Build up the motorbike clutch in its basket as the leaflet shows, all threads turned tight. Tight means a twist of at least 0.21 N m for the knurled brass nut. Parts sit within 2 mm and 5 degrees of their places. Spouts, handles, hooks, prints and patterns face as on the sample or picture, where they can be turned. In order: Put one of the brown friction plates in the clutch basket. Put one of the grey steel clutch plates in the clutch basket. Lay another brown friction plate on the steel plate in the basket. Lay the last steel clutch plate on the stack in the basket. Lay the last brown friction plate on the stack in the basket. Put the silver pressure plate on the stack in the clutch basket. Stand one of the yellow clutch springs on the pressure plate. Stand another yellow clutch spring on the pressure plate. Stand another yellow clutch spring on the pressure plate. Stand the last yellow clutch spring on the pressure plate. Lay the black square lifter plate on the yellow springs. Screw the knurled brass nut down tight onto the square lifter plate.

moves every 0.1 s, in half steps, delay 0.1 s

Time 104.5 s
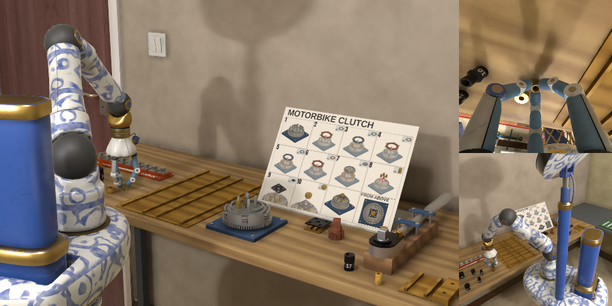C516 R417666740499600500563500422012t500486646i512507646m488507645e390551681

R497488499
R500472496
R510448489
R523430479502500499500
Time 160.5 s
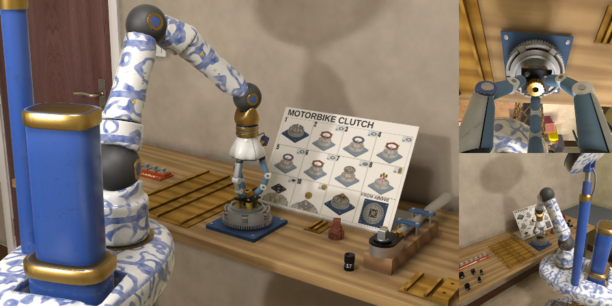C516 R514647669501600499554499416036t500474646i523514647m477513647e449536640

R495498498498396501500
R497500497498396501500
R497500499500396500500
R497500499500396500500
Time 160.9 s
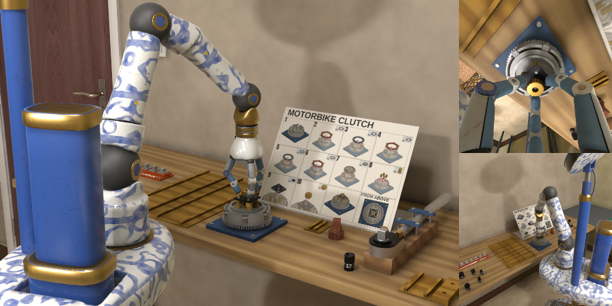C516 R513647669502600499598498480036t500474646i523514647m477513647e452535635

R497500497498396501500
R497500497498394501500
R497500499500394500500
R497500499500396500500
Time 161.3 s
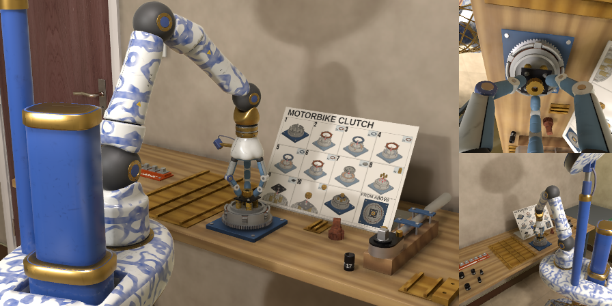C516 R514647669502600500576499565036t500474646i523514647m477513647e455534631

R496502500498396501500
R497502497498396501500
R497500497498394501500
R497500497498394501500
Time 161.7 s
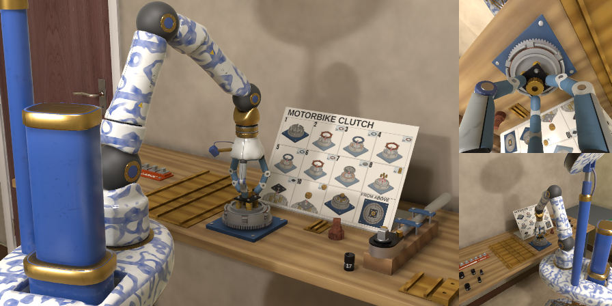C516 R514647669501600500517500599036t500474646i523514647m477513647e457533629

R496500500498396501500
R497500499500396500500
R497502499500396500500
R497502497498394501500
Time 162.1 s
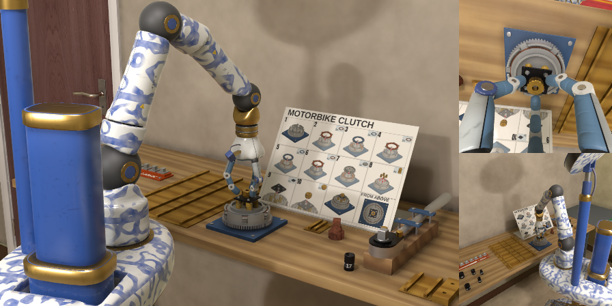C516 R514647669502600500433501574036t500474646i523514647m477513647e460533626

R497500499498394501500
R497500499498396501500
R497502497500402500500t500504501i495497500m505497500
R496502500500412500500t500510501i491494500m509495500
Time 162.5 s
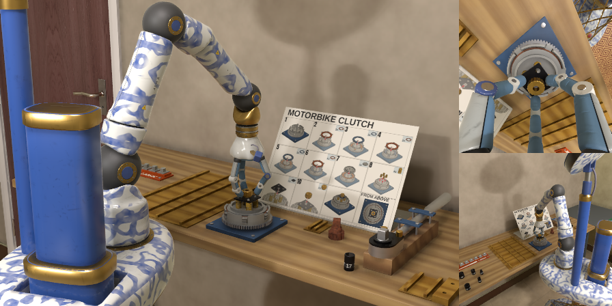C516 R514647669501600499401501514036t500474646i523514647m477513647e461533624

R497500499500436500500t500502499i496497498m504497498
R497500499500470500500t500502500i499499500m501499500
R497500499500512500500t500504498i496497498m504498498
R497500497500550500500t500509497i490494496m510495496
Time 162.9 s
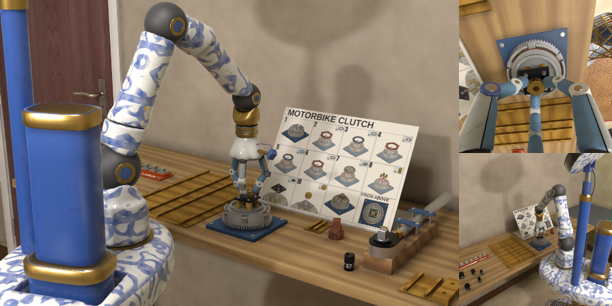C516 R514647669501600500403501477027t500479647i519512647m482510646e462533623

R497502499502578499500t500512496i486491494m514492494
R497502499501596497500t500512495i485492493m513491493
R495500498501604497500m513491493
R496500500502604499500i484493492
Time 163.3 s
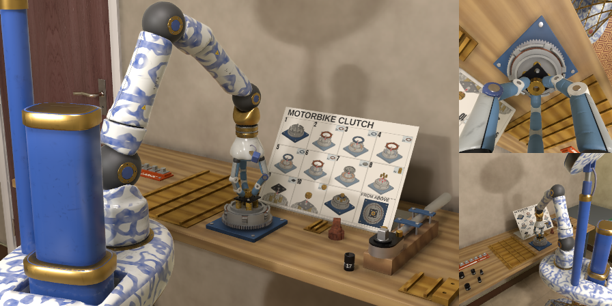C516 R514647669502600500412502548022t500481646i518510646m484510646e460533625

R496500500502604499500i485493493
R496500500502604499500
R496500500502604499500
R496500500502606499500
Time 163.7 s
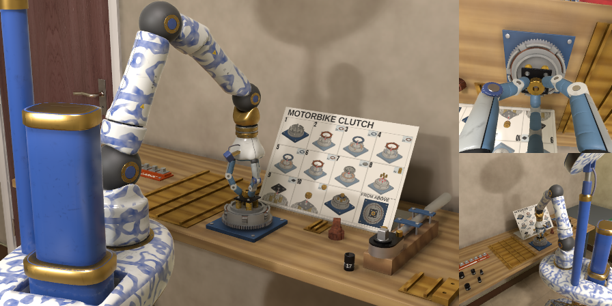C516 R514647668502600500463501593022t500481647i518510646m484509646e459533627

R496500500502606499500
R496500500502606499500
R496500502502606499500
R496500502502604499500
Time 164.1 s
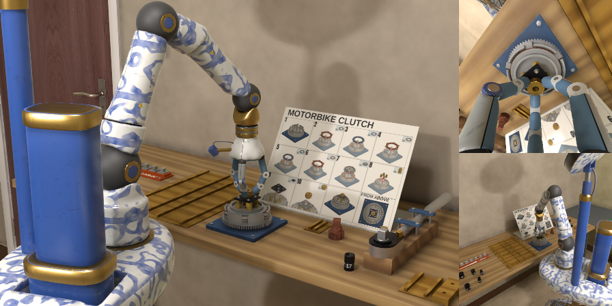C516 R514647668502600499541500591022t500481647i517510646m483509646e457533629

R496500502502604499500
R496502502502606499500i486494493
R496502502502606499500e499512531
R498500501502604499500
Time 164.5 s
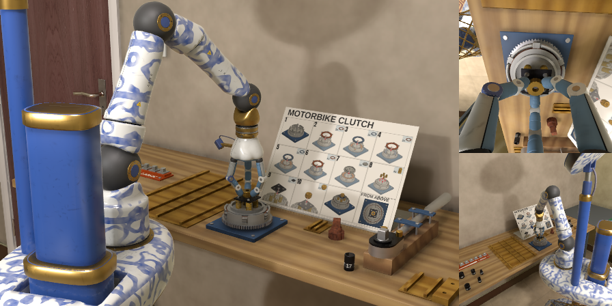C516 R513647668501600499594499534022t500481646i517510646m483509646e455534632

R498500501501604497500
R498502501501604497500
R498500501502606499500
R498500501502606499500
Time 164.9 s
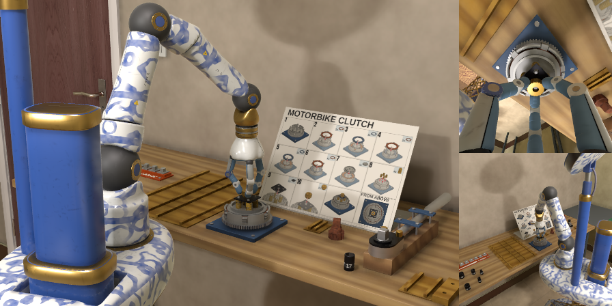C516 R513647668501600499590499457022t500481646i516511646m482509646e452535636

R498502501501606497500
R497502499499606498500
R497500499502604499500
R497500499502604499500
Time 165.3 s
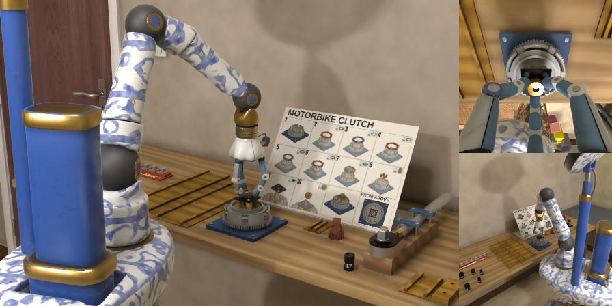C516 R513647669501600500521499402022t500482646i516511646m483509646e448536641

R497502499502606499500
R497502499500606500500
R497500499500598500500
R497500499499588498500
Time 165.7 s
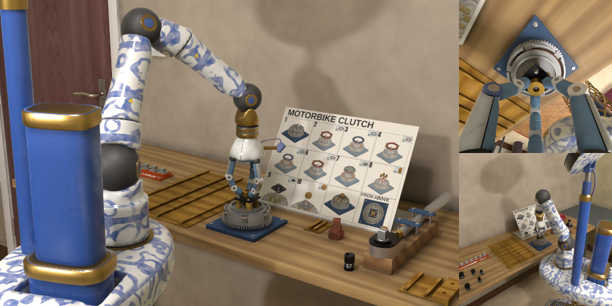C516 R514647669501600500453500411022t500482646i517511646m483510646e446538645

R497500499499564498500
R496500500500528500500
R496500500500506500500t500509497i488493495m513492494
Rt500510496i486492494m513491493
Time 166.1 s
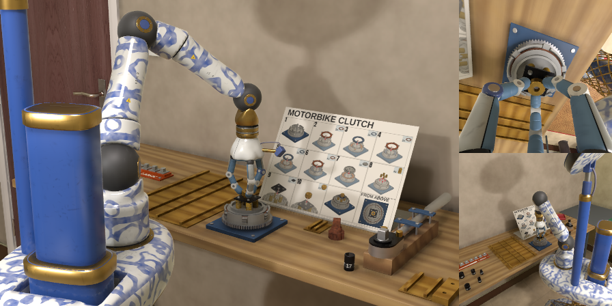C516 R514647669501600500424501435022t500482646i517511646m483510646e443540649

Ri486492493
Rt500505498i492496497m507495497
Rt500500499i499500500m500500501
Rt500499500i501500500m499501500
R497502497t500499500i501501500m499501500
Rt500498500i501501499m498501499
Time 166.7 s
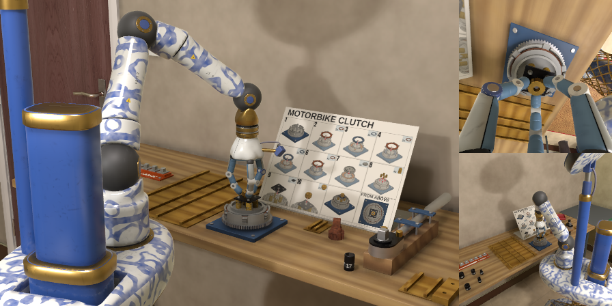C516 R514647669501600499424501435026t500480647i519512647m482511647e443540650

Rt500497500i502501500m498501500
Rt500494500i504502500m495502500
Ri503501500m496502500
hold
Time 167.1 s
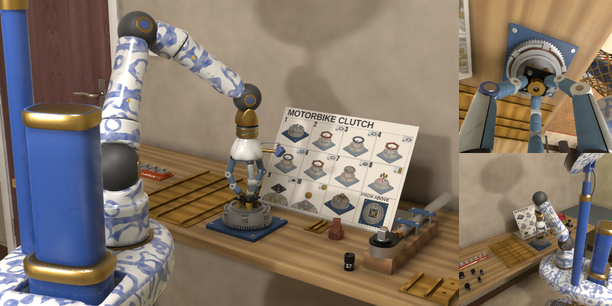C516 R514647669501600499424500435035t500475647i522514647m478513647e443540650

hold
R497500499500482500500
R496500500500452500500
R496500500500424500500
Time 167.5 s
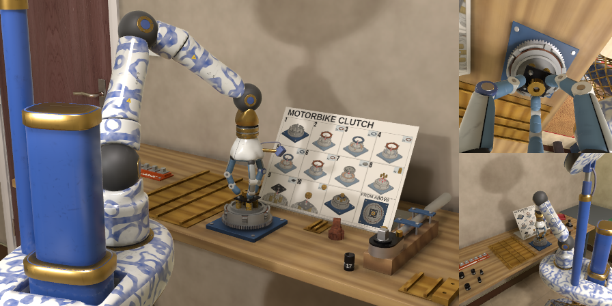C516 R514647669501600499432500427037t500474647i523514647m477514647e443540649

R497498497499406498500
R497498497500400500500
R497500497500398500500
R497500499500398500500
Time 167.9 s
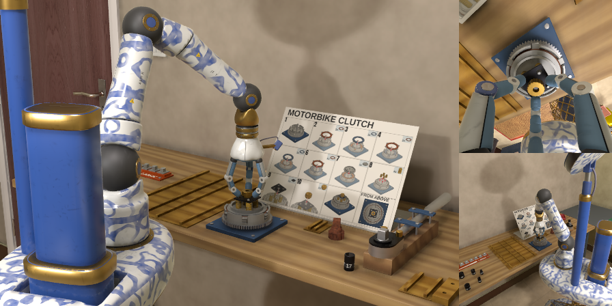C516 R514647669501600499506499400037t500474647i523514647m477514647e448537642

R496500500500398500500
R496500500500398500500
R497500497500398500500
R497498497500398500500
